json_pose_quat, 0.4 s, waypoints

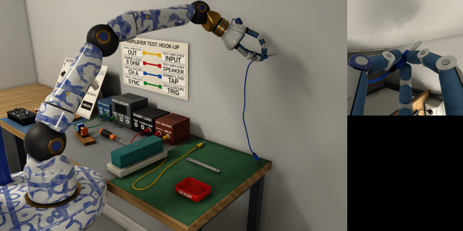R 751 -145 435, 67 -51 -54, -31 -85 42, 11, tips 0 -14 146, 9 6 144, -13 8 146. Base. Camera -94 -905 631, 51 79 -35, 84 -55 -1
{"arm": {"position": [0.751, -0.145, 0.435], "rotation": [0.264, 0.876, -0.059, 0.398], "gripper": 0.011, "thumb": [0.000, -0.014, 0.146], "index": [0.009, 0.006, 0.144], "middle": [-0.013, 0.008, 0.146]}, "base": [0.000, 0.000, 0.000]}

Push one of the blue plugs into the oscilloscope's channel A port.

{"arm": {"position": [0.722, -0.106, 0.508], "rotation": [0.241, 0.874, 0.002, 0.422], "gripper": 0.008, "thumb": [0.000, -0.010, 0.145], "index": [0.009, 0.006, 0.145], "middle": [-0.012, 0.005, 0.145]}}
